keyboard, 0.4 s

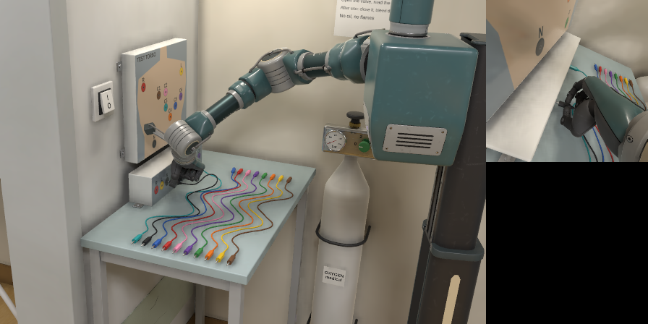R -159 625 1431, -28 95 11, 36 -1 93, 0, tips 16 35 106, 20 55 108, 6 45 62, -10 43 56, -22 42 51. Base. Camera 656, 2 36 93, 100 -4 0

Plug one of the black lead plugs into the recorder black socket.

> x1
